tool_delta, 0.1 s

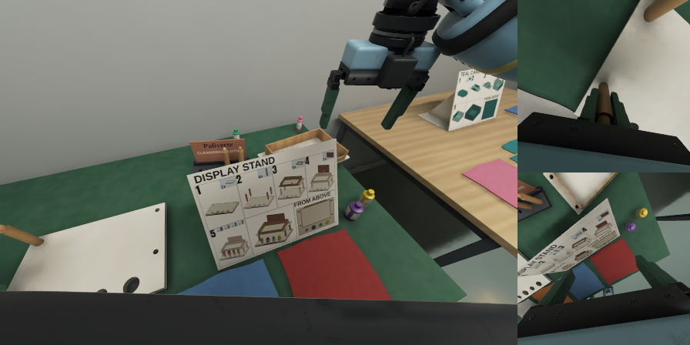R 185 177 292, 0 100 0, 100 0 -2, 110. L -631 489 59, -1 100 1, 79 0 61, 22. Base. Camera 1371, 0 74 67, 100 0 0

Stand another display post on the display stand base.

R501499500500500500500 L499501512499499500478 B500500500
